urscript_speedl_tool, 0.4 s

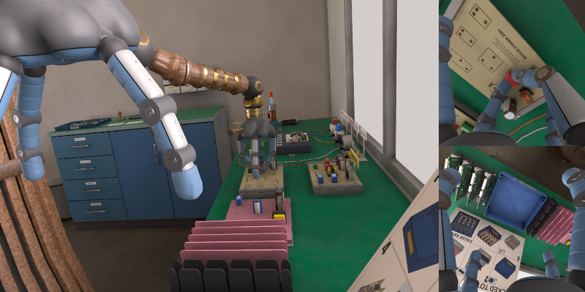R -135 89 302, 0 100 0, 48 0 87, 195, tips 0 -110 179, 109 0 179, 0 109 179, -109 0 179. L 92 378 1084, -3 99 -14, -98 0 19, 5, tips 0 12 178, 119 0 176, 0 -12 178, -120 0 176. Base. Camera 428, -3 25 97, 99 13 0

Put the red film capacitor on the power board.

speedl(in_tool([0.002, -0.004, 0.000, 0.00, 0.00, 0.00]), a=5) # right
rq_move(0) # right
set_thumb([0.000, 0.000, 0.000]) # right
set_index([0.000, 0.000, 0.000]) # right
set_middle([0.000, 0.000, 0.000]) # right
set_ring([0.000, 0.000, 0.000]) # right
speedl(in_tool([-0.002, 0.002, 0.033, 0.00, 0.00, 0.00]), a=5) # left
rq_move(255) # left
set_thumb([0.000, 0.000, 0.000]) # left
set_index([0.000, 0.000, 0.000]) # left
set_middle([0.000, 0.000, 0.000]) # left
set_ring([0.000, 0.000, 0.000]) # left
set_base([0.000, 0.000, 0.000])
